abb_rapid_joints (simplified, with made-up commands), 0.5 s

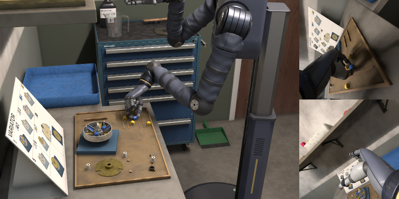R joints 41 13 -36 143 16 -72 106, 426 53 1419, 21 97 -11, 96 -19 19, 96, tips 15 -12 123, 21 106 124, 4 106 125, -13 107 122, -28 104 102. L joints 14 6 -46 96 -34 -106 51, 448 139 929, -15 43 -89, -90 -42 -5, 4, tips 15 -33 124, 15 -62 125, 7 -44 74, -10 -40 66, -21 -39 60. Torso joints 879. Camera 218 1548 1769, 10 -88 -47, -99 -11 0
T_ROB_R: MoveAbsJ [41.0,13.0,-35.9,142.8,16.3,-72.2,105.8], v10, fine, tool0;
T_ROB_R: g_MoveTo 96.0;
T_ROB_R: Set_thumb [15.0,-12.0,123.1];
T_ROB_R: Set_index [21.1,105.6,124.2];
T_ROB_R: Set_middle [3.9,106.3,125.3];
T_ROB_R: Set_ring [-12.5,106.7,121.6];
T_ROB_R: Set_little [-28.1,104.3,102.2];
T_ROB_L: MoveAbsJ [14.1,6.1,-45.7,96.0,-33.7,-106.4,51.4], v10, fine, tool0;
T_ROB_L: g_MoveTo 4.5;
T_ROB_L: Set_thumb [14.9,-33.3,124.4];
T_ROB_L: Set_index [15.3,-61.8,125.4];
T_ROB_L: Set_middle [6.6,-43.7,73.7];
T_ROB_L: Set_ring [-9.8,-40.1,66.1];
T_ROB_L: Set_little [-21.4,-38.7,59.9];
Set_torso [878.9];

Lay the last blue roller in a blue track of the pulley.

T_ROB_L: g_MoveTo 0.2;
T_ROB_L: Set_thumb [15.9,-43.8,121.3];
T_ROB_L: Set_index [16.9,-50.5,122.5];
T_ROB_L: Set_middle [6.6,-43.7,71.2];
T_ROB_L: Set_ring [-9.8,-40.2,63.1];
T_ROB_L: Set_little [-20.9,-39.2,57.3];
